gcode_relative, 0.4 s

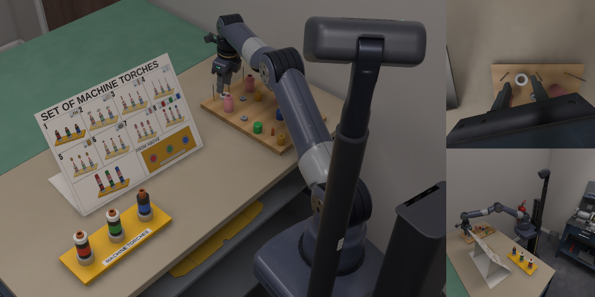R 732 -117 68, 9 5 -99, 49 -87 0, 42. Base. Camera -514 693 1147, 62 -40 -67, -54 -84 0

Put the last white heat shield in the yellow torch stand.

G91 G1 X-1.2 Y0.2 Z-11.9
